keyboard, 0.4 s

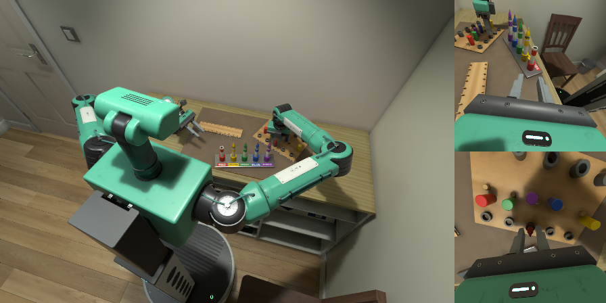R 244 989 802, 0 100 0, 96 0 -26, 24. L -150 909 794, 74 44 -51, -56 0 -83, 30. Base. Camera 1044, -1 80 60, 100 1 0

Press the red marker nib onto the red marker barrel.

R> f6
